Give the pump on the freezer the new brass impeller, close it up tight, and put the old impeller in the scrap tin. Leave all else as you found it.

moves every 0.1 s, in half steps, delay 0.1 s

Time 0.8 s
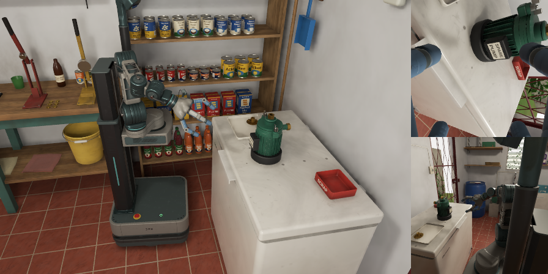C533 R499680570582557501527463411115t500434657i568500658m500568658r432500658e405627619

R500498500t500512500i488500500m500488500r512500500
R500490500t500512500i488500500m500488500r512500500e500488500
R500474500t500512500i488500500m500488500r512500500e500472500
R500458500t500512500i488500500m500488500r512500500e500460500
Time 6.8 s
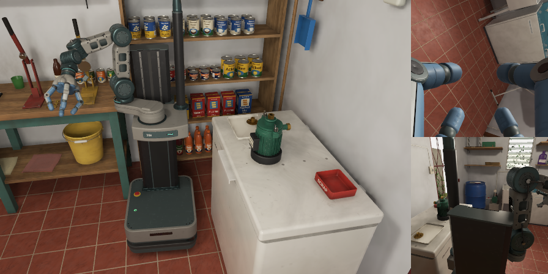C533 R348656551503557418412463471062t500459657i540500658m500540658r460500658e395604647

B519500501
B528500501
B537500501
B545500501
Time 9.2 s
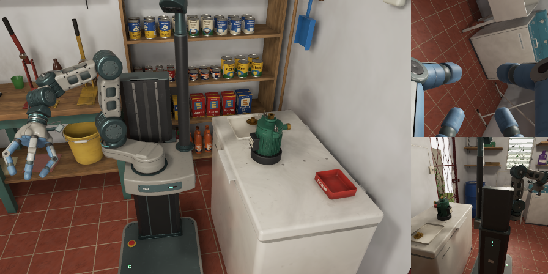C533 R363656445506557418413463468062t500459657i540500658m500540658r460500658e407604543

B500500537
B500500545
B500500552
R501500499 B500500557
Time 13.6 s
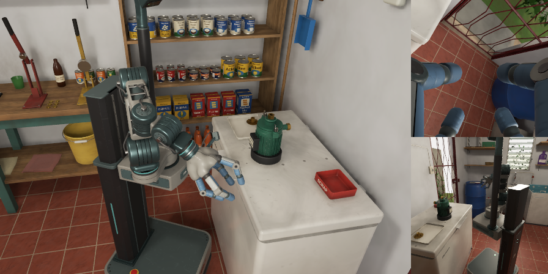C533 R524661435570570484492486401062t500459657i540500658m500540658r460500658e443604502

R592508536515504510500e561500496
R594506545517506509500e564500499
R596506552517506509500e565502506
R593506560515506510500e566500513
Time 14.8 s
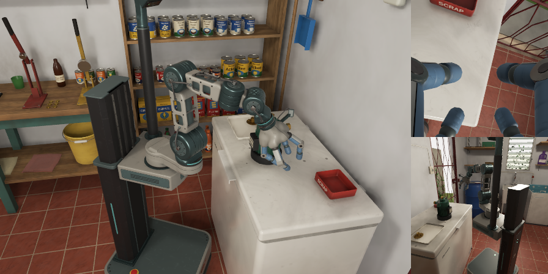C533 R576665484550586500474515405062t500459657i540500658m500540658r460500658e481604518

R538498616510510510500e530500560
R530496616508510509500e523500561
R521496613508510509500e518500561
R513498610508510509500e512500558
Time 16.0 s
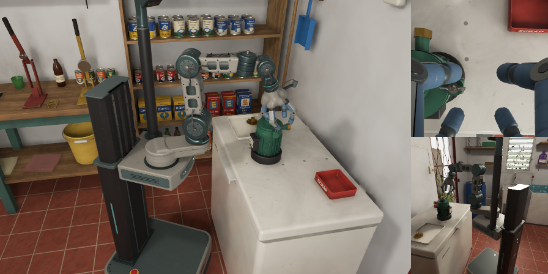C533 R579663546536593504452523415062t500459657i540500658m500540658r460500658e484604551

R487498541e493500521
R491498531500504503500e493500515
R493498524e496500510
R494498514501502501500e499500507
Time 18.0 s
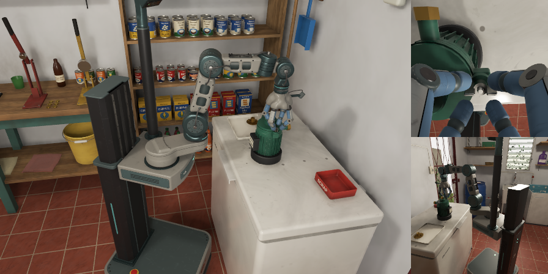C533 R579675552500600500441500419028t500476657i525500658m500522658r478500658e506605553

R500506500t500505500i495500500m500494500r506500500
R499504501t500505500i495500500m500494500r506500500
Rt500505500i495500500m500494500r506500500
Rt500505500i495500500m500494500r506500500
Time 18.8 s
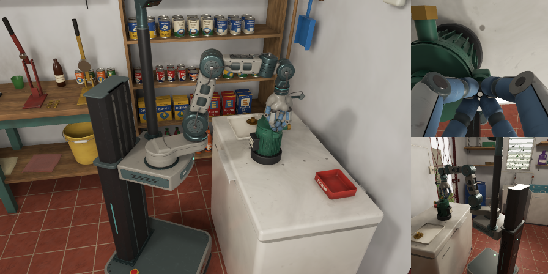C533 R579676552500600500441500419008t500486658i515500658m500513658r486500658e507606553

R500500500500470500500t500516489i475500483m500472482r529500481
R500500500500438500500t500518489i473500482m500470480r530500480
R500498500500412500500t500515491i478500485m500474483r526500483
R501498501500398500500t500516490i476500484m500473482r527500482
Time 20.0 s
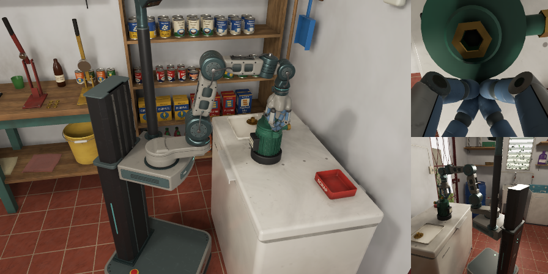C533 R578676552500600500577500436003t500487656i513500656m500509656r489500657e507605546

hold
hold
R500500500500500500500
hold
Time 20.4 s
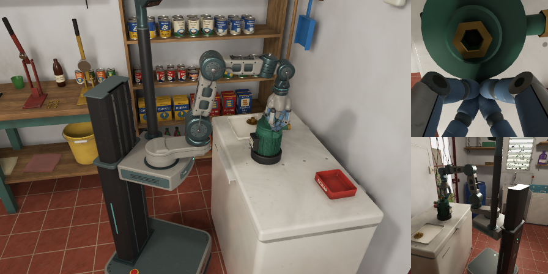C533 R578676552501600499577499436003t500487656i513500657m500509656r489500657e506605547

Ri474499482m499475483r528499481
hold
Rt500514491i478499485m499479486r524499484
R500500503501496501500t500506497i490500495m500491495r511500494
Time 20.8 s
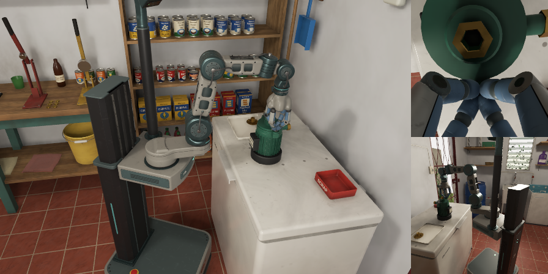C533 R578676552501600499577499436003t500487656i513500656m500509656r489500657e506605547

R501498504501490501500t500499500i501500500m500501500r499500500
R501498504501486501500t500497500i503500500m500503500r497500500
R501498504500486500500t500496500i504500500m500504500r496500500
R504496501499486493500t500485500i514500500m500517500r484500499
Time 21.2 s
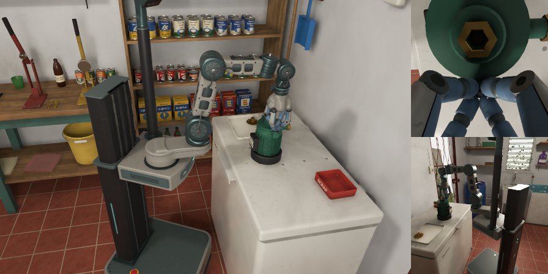C533 R579676552500600500582500442011t500484656i516500657m500514657r485500658e507605546

R508492500497484483500t500471500i526500500m500531499r469500498
R510490499496482476500t500479500i521500500m500530498r475500499
R511490497495480472500t500489501i513500500m500516500r486500500
R511490497495480472500m500503501r497500501
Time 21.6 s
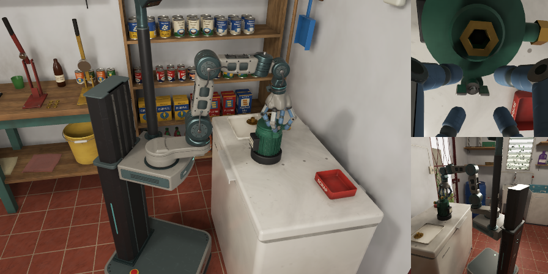C533 R581674552516599498587485454065t500459657i539500657m500543656r459500657e499604546

R510490496493482473500
R503492489495488483500
R495496480
R500500466m500499500
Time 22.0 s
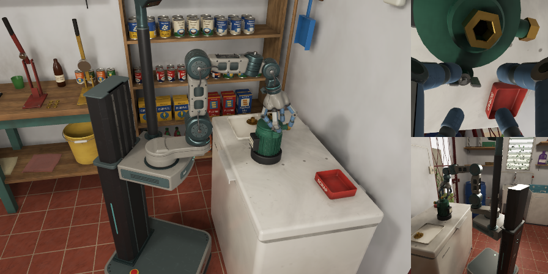C533 R582672550529596497589472463063t500459658i540500657m500541658r459500658e492603545

R513500456500500500500
R533500465
R548500484t500502499
R548500512t500503499
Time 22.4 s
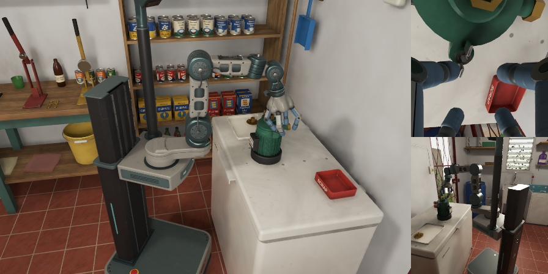C533 R588672544529596497589472463065t500457658i540500657m500541658r459500658e498604543

R536500537t500504499
R511498551t500504499
R485500554
R461502535t500499500
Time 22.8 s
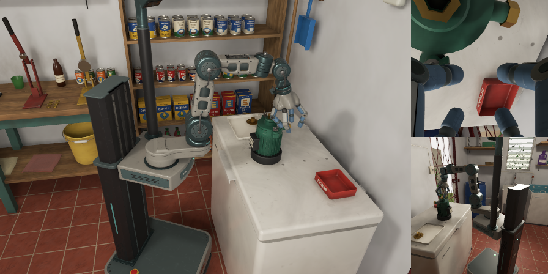C533 R591672552529596497589472463058t500464656i540500657m500541658r459500658e501604546

R449502514t500496501
R452500485
R464500463t500494502
R491500450t500495502
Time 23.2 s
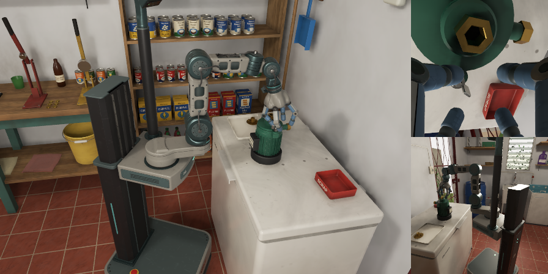C533 R582672550529596497588472463061t500461657i540500657m500541658r459500658e492603545

R518500449
R540500467t500499500
R551500489
R546500516t500503499
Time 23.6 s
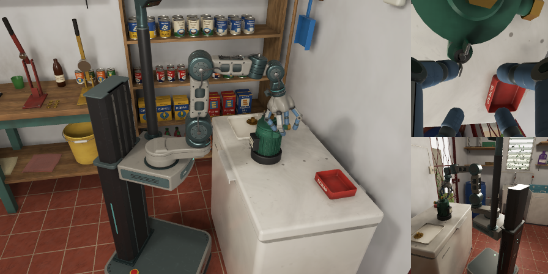C533 R588672544528596497589473463067t500454659i540500657m500541658r459500658e498604542

R532500541t500505499
R506498552t500505499
R482498554
R459502535
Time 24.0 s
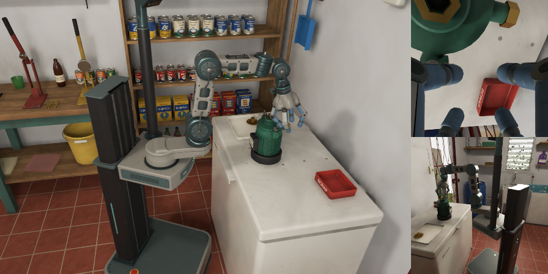C533 R591671552529596497589472463059t500463657i540500657m500541658r459500658e501604546

R448502509
R454500481t500496501
R469500460t500495501
R495500449t500496501
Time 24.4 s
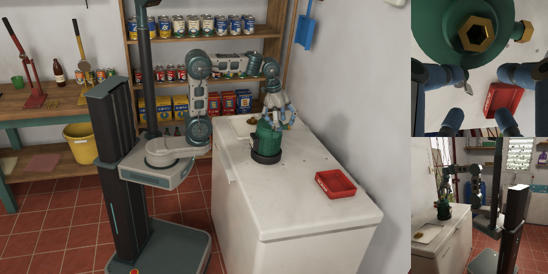C533 R582672550530596497588472463062t500460657i540500657m500541658r459500658e492603544

R520500452
R541500471
R552500494
R545500520t500503499
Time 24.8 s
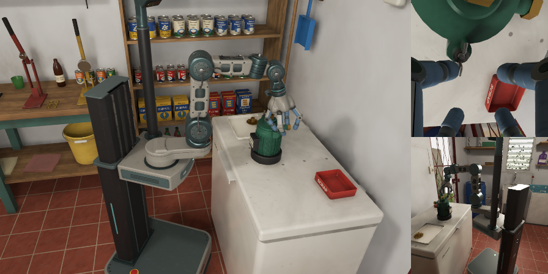C533 R589672544528596497589473463066t500456658i540500657m500541658r459500658e499604542

R529500544t500504499
R502498554t500504499
R477500551
R456502529t500499501
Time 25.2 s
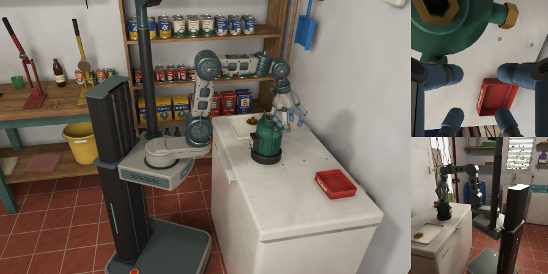C533 R591671552529596497589472463058t500463656i540500657m500541658r459500658e500604546

R446502505t500497501
R455500477t500495502
R474500456t500495501
R501500449t500496501
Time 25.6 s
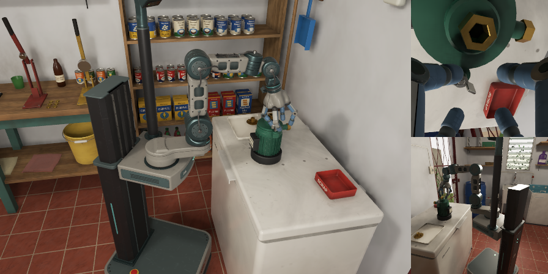C533 R582671549529596497588472463062t500459658i540500657m500541658r459500658e491603544

R526500455
R544500476
R550500499t500502499
R539498517t500504499
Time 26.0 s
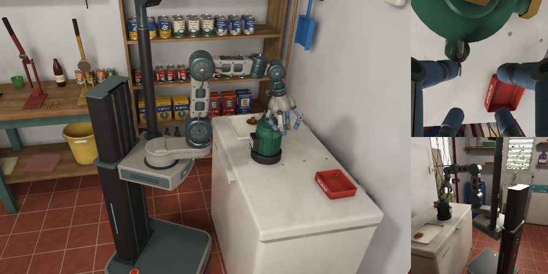C533 R589671544528596497589473463067t500455658i540500657m500541658r459500658e499604542

R522498529t500505499
R503484525501502499500t500504499
R490468518503504500500
R469470514506512506500
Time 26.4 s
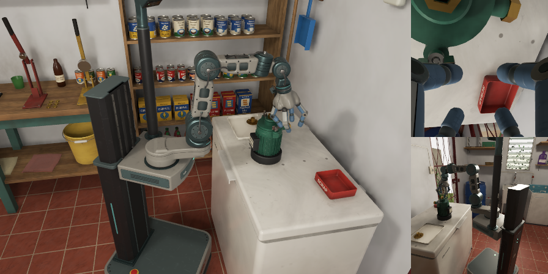C533 R591668548529596498588473461061t500461657i540500657m500541658r459500658e501604544

R449484514510520510500t500499500
R439496515511524511500
R438500516511524511500
R457502511508516509500
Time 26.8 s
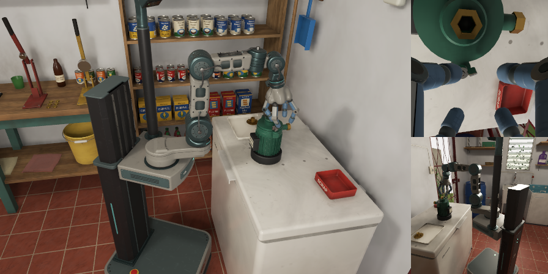C533 R579666552521598501582482446062t500460657i540500657m500541658r459500658e493603543

R483502503
hold
R500500500
Rt500502500i497500500m500496500r504500500
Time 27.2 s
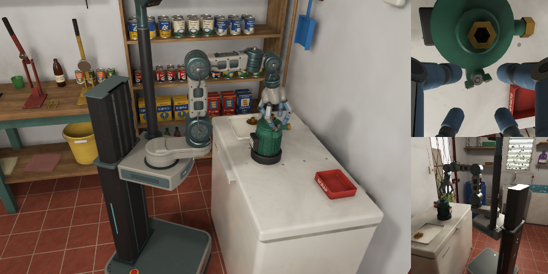C533 R577666552520598502581485443062t500460657i540500657m500541658r459500658e492603543

R503500500499494504500t500504500i496500500m500495500r505500500
R506502500498488510500i496500500m500495500r505500500
R506504500497484514500t500504500i496500500m500495500r505500500
R506506500496482516500t500504500i496500500m500495500r505500500
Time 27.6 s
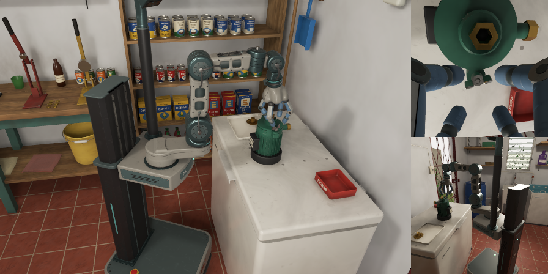C533 R577667552514599502586489450052t500464657i536500657m500535658r465500658e497603543

R507510501496480516500t500504500i496500500m500495500r505500500
R507518501496480516500t500504500i496500500m500495500r505500500
R506522500498482513500t500504500i496500500m500495500r505500500
R503524500498488510500t500504500i496500500m500495500r505500500
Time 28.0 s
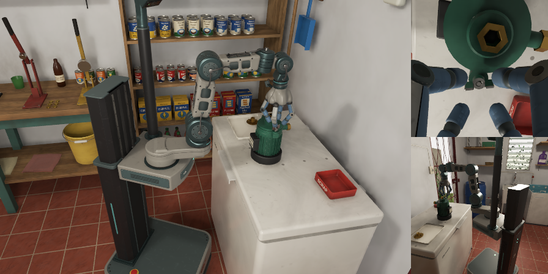C533 R578670552502600500593498463041t500469657i531500657m500529658r471500658e505605544

R501524499500494506500t500504500i496500500m500495500r505500500
R500526500t500504501i496500501m500495500r505500500
R500524500t500504501i496500501m500495500r505500500
R500518500t500504500i495500500m500495500r505500500
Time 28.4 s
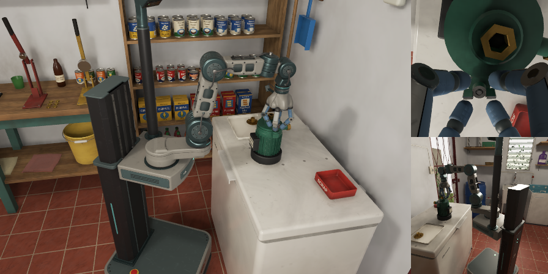C533 R579675552500600500594500466030t500474658i527500658m500523658r476500658e507605544

R500512500t500506500i494500500m500495500r505500500
Rt500506500i494500500m500495500r505500500
Rt500505500i495500500m500495500r505500500
Rt500506500i494500500m500495500r505500500
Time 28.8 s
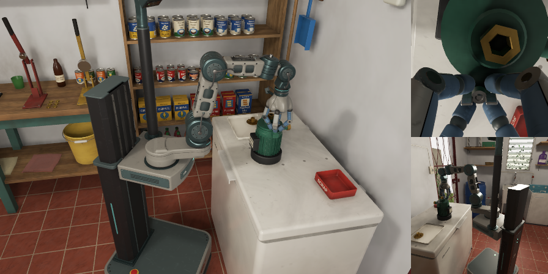C533 R579677552500600500594500465018t500481658i520500658m500518658r482500658e507605544

Rt500506500i494500500m500497500r501500500
R499500501500496500500t500501500i494500500m500500499
R500500500500464500500t500503498i498500498m500496498r504500498
R500500500500424500500t500506497i493500496m500489495r511500495
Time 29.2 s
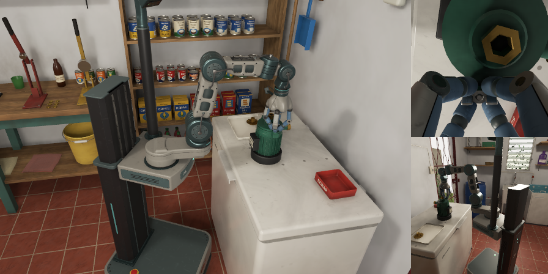C533 R579677552500600500597500476015t500483658i516500658m500518658r482500658e507605543

R500500500500402500500t500509496i489500494m500484493r516500493
R500498500500396500500t500511494i485500492m500482491r518500491
R501498501500396500500
R501498501500396500500
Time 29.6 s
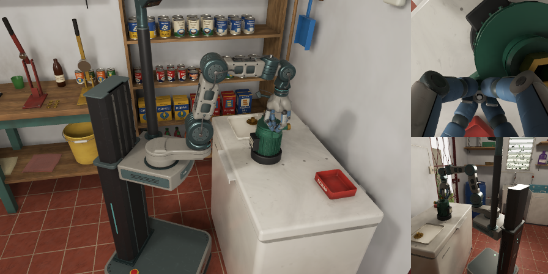C533 R579677552500600500588500548013t500484657i515500657m500516658r484500658e508605539

R500498500500396500500
R500498500500396500500
R501498501500396500500
R501498501500398500500
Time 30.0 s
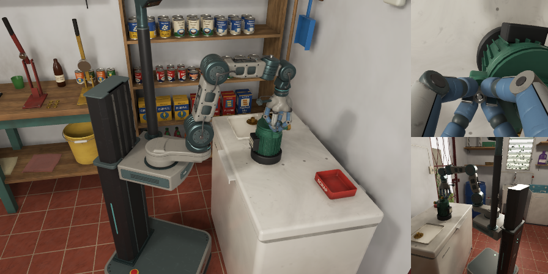C533 R579677552500600500530500595012t500485657i515500657m500516658r484500658e509605536

R500494500500430500500
R499490501501470499500
R499488501
R500486500
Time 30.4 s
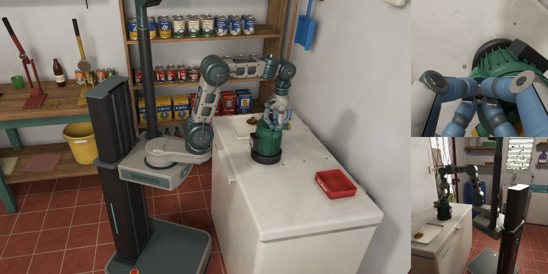C533 R579675552500600500498500600012t500485657i515500657m500516658r484500658e508605535

hold
R500496500
hold
hold
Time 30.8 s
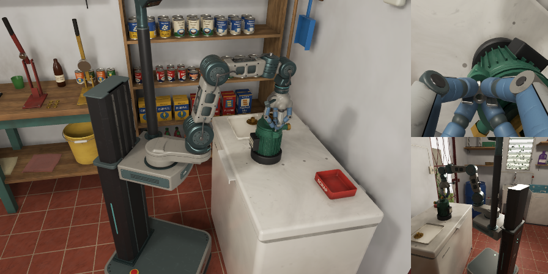C533 R579674552500600500498500600012t500485657i515500657m500516658r484500658e508605535

R500490500
R499478501500502500500
R496464510500504497500
R491456520501508493500
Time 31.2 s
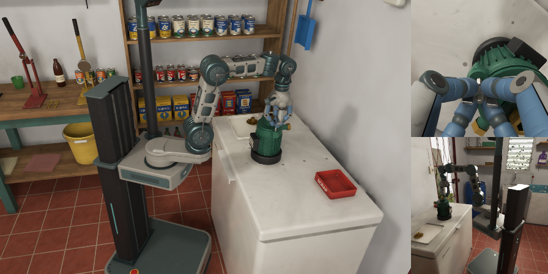C533 R578669553501600500500500600012t500485657i515500657m500516658r484500658e508605535

R484460535503514489500
R480470548507518485500
R475482561512520480500
R471494568513522479500
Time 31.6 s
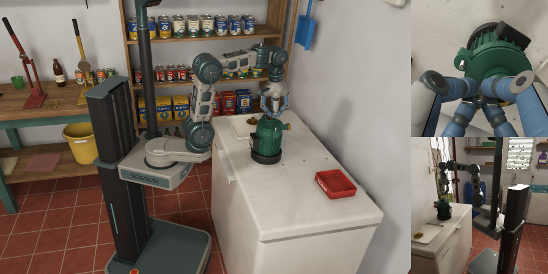C533 R575663563513599505512494599012t500485657i515500657m500516658r484500658e499604536

R471500573516524479500
R469502577519524482500
R467510583520526489500
R465520590520526497500
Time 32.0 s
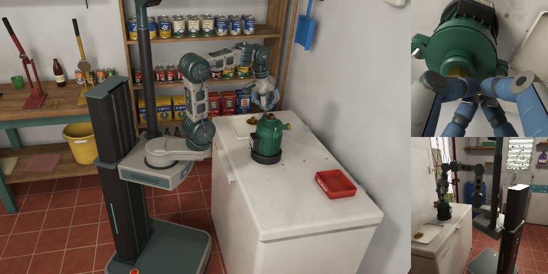C533 R568664580527595513528479594012t500485657i515500657m500516658r484500658e488604535

R468528590518526504500
R469536583515526507500t500509496i486501492m499483491r516501491
R472552575514528509500
R477570568514528509500
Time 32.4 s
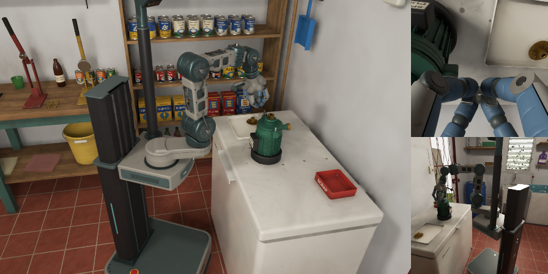C533 R561672598526595519547471583013t500484657i515500657m500516658r484500658e489604540

R480584559513526510500i486501493m499483491
R481590552510526510500i486501493m499483491r516501492
R483588545504526513500i486501493m499483491r516501492
R487582538498528518500i486501493m499483491r516501492
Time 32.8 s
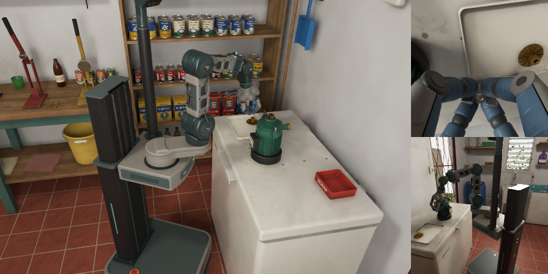C533 R557690610522596519565471570013t500484657i515500657m500516658r484500658e494603549

R491574531493526521500i486501493m499482491r516501492
R493568530488524522500i486501493m499482491r517501491
R490564530486522522500i486501493m499482491r517501491
R491562528486520520500i486501492m499483490r517501491
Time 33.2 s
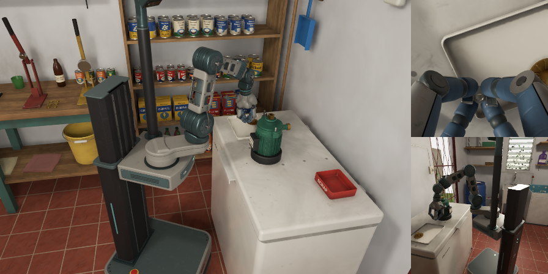C533 R555706616509599508581488558012t500484657i516500657m500516658r484500658e505607565

R494562525487520515500i486501492m499483490r516501491
R494562523490518513500i486501492m499483490r516501491
R494558514496510507500i486501493m499483491r517501491
R497550506499504501500i486501493m499483491r516501491
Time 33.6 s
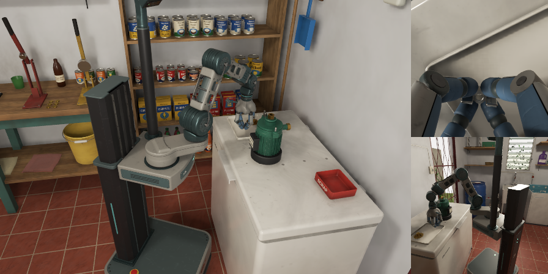C533 R553719621500600500588500548012t500484657i515500657m500516658r484500658e513612578

R499536499i486501493m499483491r516501491
R500524500i486501493m499483491r516501491
R500512500i486501493m499483491r516501492
Ri486501493m498483491r516501492
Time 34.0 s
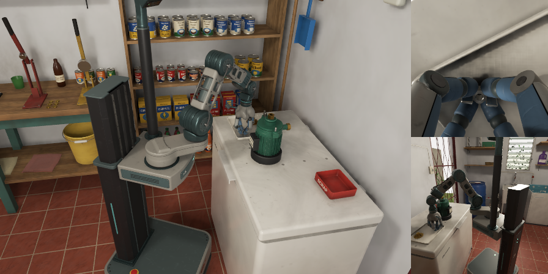C533 R553725621500600500588500548012t500484657i516500657m500516657r484500657e515614580

Ri486501493m498483491r516501492
Ri486501493m498483491r516501492
Rt500507497i489501495m499487494r512501494
Rt500502499i496500498m500496498r504500498
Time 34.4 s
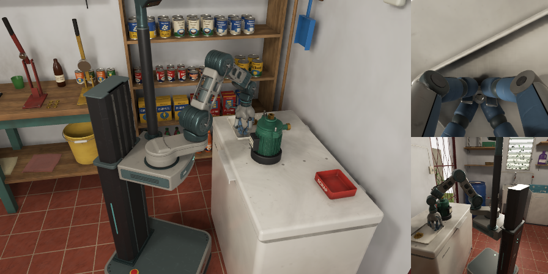C533 R553725621500600500588500548012t500484657i516500657m500516657r484500657e515614580

R500500500t500499500i501500500m500501500r499500500
R500498500t500497500i503500500m500503500r497500500
R501492499t500495500i505500500m500505500r495500500
R500482497t500483499i517500499m500517499r483500499
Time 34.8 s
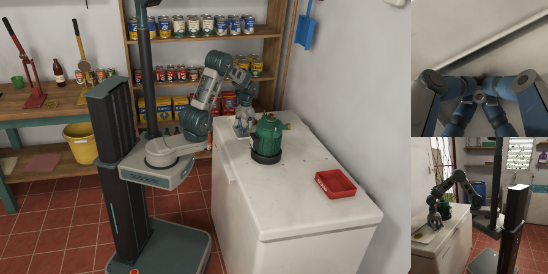C533 R553724621500600500588500548019t500481658i519500657m500519658r481500658e514614580

R499474499t500478500i522500500m500523500r477500500
R500468500500502500500t500483500m500518500r482500500
R501466499
R503458492503508497500
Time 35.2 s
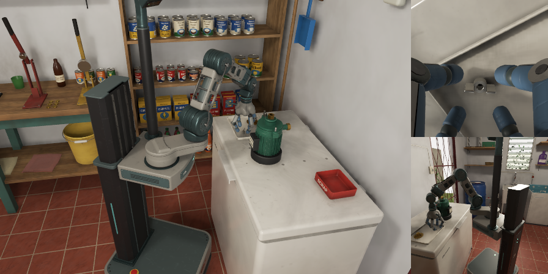C533 R553718621500600500588500547061t500460657i539500657m500540658r460500658e512612577

R506452486506514494500
R507448479510520493500
R510450476513526490500
R510452473516528487500
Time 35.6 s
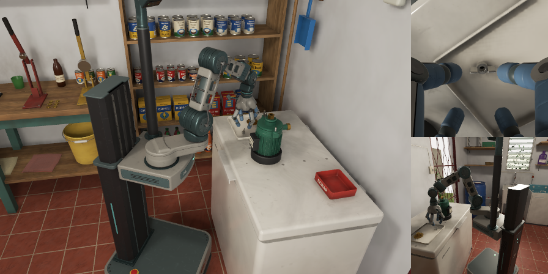C533 R555707617506600507594492533062t500460657i541500657m500541658r459500658e506607568

R509454475516526487500
R509454475516526487500
R512452475516526487500e454488456
R512450475517526489500e452492457
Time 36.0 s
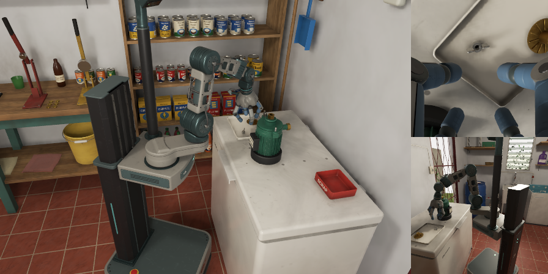C533 R557697612518597516597479513062t500460657i541500657m500541658r459500658e497604557

R510448473516528490500
R513446470511530494500
R514442469508532500500
R514442472506532506500
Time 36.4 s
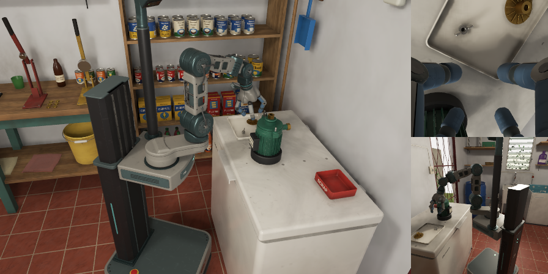C533 R560685606527594521596475489062t500460657i541500657m500541658r459500658e489603549

R516440470501532510500
R517440469498532513500
R519442465498530513500
R522452456498530513500
